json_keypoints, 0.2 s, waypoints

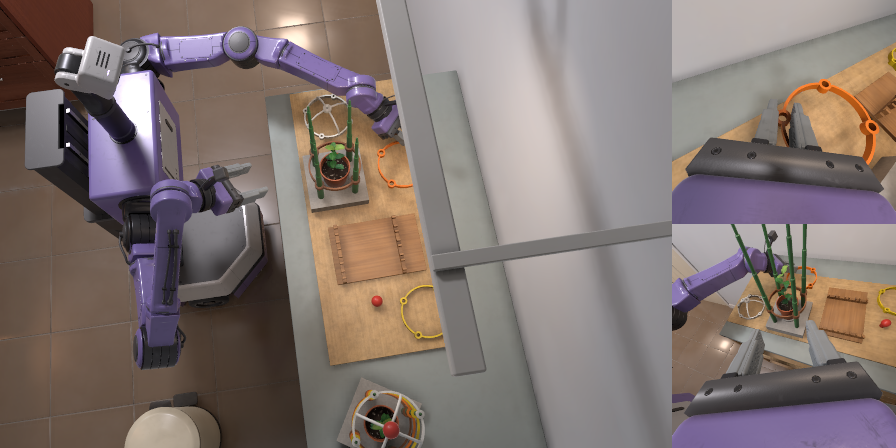R 359 -204 309, 73 36 -59, 44 -90 0, 60. L 780 -59 72, 64 -54 -55, -64 -77 0, 20. Base. Camera 498 -697 1477, 2 30 -95, 99 -14 -2
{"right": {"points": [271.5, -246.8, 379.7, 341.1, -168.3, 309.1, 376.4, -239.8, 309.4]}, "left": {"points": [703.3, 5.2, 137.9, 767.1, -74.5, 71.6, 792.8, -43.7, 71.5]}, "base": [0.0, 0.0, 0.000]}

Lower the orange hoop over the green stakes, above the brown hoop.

{"right": {"points": [271.7, -246.8, 379.7, 341.2, -168.2, 309.1, 376.5, -239.7, 309.4]}, "left": {"points": [703.3, 5.3, 139.1, 773.5, -66.8, 72.9, 786.5, -51.3, 72.8]}, "base": [-0.1, 0.0, 0.000]}
